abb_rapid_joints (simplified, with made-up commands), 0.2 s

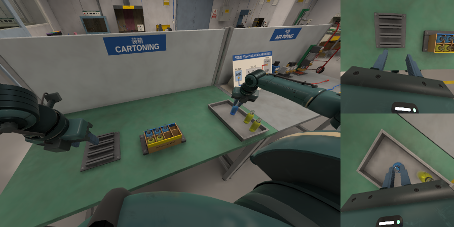R joints 53 83 -58 82 70 -69 -134, 457 -616 91, 27 -26 -93, -69 -73 0, 17. L joints 93 48 -84 128 -102 87 66, 412 136 184, 33 -8 -94, -25 -97 0, 50. Torso joints 361. Base. Head -23 41. Camera 107 -33 496, 69 -29 -66, -39 -92 0
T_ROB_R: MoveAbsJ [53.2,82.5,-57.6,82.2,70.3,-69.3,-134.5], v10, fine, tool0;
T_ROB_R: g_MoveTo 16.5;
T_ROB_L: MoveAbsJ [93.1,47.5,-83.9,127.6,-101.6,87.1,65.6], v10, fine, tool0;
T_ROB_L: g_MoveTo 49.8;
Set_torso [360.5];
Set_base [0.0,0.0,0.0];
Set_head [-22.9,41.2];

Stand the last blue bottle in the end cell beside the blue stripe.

T_ROB_R: MoveAbsJ [55.2,83.3,-55.8,83.4,71.0,-72.8,-136.2], v150, fine, tool0;
T_ROB_R: g_MoveTo 0.0;
T_ROB_L: MoveAbsJ [93.1,47.6,-83.9,127.6,-101.6,87.1,65.6], v10, fine, tool0;
Set_base [0.0,-0.1,0.0];
Set_head [-22.8,41.2];
